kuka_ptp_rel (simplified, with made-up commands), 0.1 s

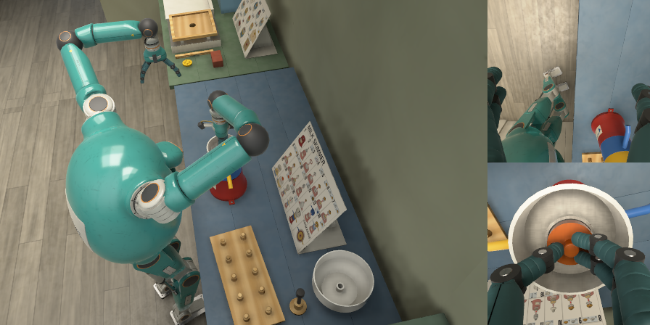R joints 119 42 -95 110 112 -70 27, 363 -14 258, -1 1 -100, 53 85 0, 9, tips 0 -13 146, 12 11 147, -12 13 147. L joints 96 109 -79 116 -70 91 3, 333 425 320, 0 0 -100, 90 -43 0, 126, tips 0 78 143, 12 -78 145, -12 -78 145. Torso joints 486. Base. Camera -130 -961 1470, 33 54 -78, 83 -56 -4

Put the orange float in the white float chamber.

R: PTP_REL {A1 -0.18, A2 -0.01, A3 -0.11, A4 0.14, A5 -0.26, A6 0.18, A7 0.12}
R: GRIP(0.0)
L: GRIP(126.0)
